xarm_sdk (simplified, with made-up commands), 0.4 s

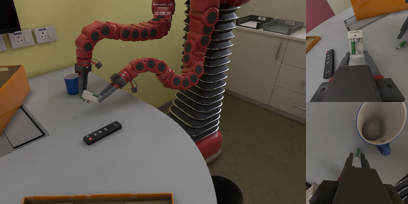R 728 -19 796, 19 -2 -98, -81 -57 -14, 23. L 705 149 820, 88 2 -47, -11 -96 -24, 43. Camera 1009 1027 1344, -48 -71 -52, -83 56 0
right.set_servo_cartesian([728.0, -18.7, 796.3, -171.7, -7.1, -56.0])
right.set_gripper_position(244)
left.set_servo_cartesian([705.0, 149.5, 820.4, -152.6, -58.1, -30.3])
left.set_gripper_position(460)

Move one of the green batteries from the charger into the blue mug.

right.set_servo_cartesian([727.7, -20.3, 794.5, -171.8, -7.1, -55.9])
left.set_servo_cartesian([705.0, 149.3, 820.4, -152.5, -58.2, -30.4])
left.set_gripper_position(355)
